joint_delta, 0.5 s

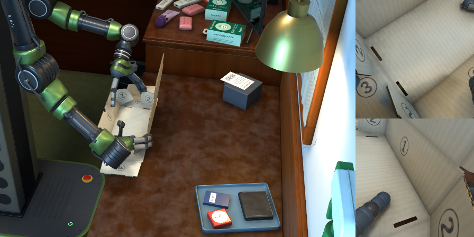R joints 16 5 50 50 -94 -45, 436 -104 727, 47 80 -36, 88 -37 31, 59, tips 0 -38 146, 12 37 146, -12 38 147. L joints 0 -17 96 50 -94 37, 356 86 764, 30 -36 -88, -65 -76 9, 126, tips 0 75 145, 12 -76 146, -12 -74 147. Torso joints 686. Base. Camera 697 -1549 1955, -7 79 -61, 99 12 4

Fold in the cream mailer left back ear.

R497496500495521493505t500493501i500496500m500500500 L395551462495510518500t500499500i500505502m500501500 B500500500
